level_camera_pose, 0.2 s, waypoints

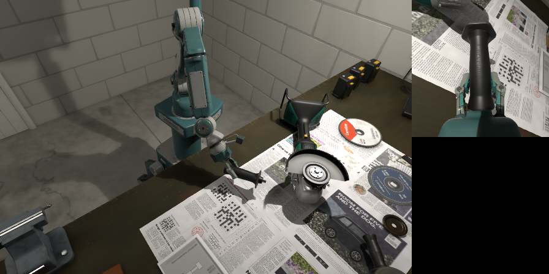R 112 759 538, 55 61 -56, -41 -39 -83, 34. Base. Camera 816, 0 73 69, 100 -1 0
R528690385555561444459461417034 B500500500

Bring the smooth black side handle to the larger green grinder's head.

R541690385560561448481448417024
